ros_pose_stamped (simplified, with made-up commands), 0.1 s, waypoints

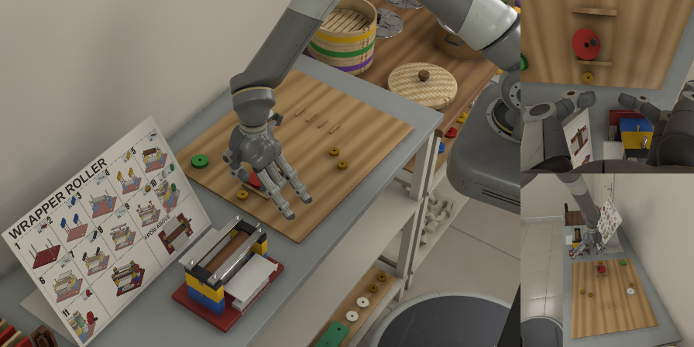R 573 186 88, 1 0 -100, -98 17 -1, 35, tips 0 -30 158, 30 125 157, 0 28 160, -30 123 159. Base. Camera -48 1265 1397, 34 -61 -71, -88 -47 -2
pose: {position: {x: 0.5726, y: 0.1859, z: 0.0876}, orientation: {x: -0.643, y: 0.766, z: -0.003, w: 0.001}}
gripper: {position: 0.0351}
thumb: {thumb_x: 0.0000, thumb_y: -0.0303, thumb_z: 0.1579}
index: {index_x: 0.0303, index_y: 0.1250, index_z: 0.1567}
middle: {middle_x: 0.0000, middle_y: 0.0281, middle_z: 0.1600}
ring: {ring_x: -0.0303, ring_y: 0.1225, ring_z: 0.1590}
base: {forward: 0.0000, left: 0.0000, turn_left: 0.000}

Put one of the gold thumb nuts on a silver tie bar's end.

pose: {position: {x: 0.6063, y: 0.1701, z: 0.0705}, orientation: {x: -0.650, y: 0.759, z: -0.019, w: 0.021}}
gripper: {position: 0.0353}
thumb: {thumb_x: 0.0000, thumb_y: -0.0302, thumb_z: 0.1579}
index: {index_x: 0.0303, index_y: 0.1249, index_z: 0.1569}
middle: {middle_x: 0.0000, middle_y: 0.0282, middle_z: 0.1599}
ring: {ring_x: -0.0303, ring_y: 0.1253, ring_z: 0.1563}
base: {forward: 0.0001, left: 0.0000, turn_left: 0.001}
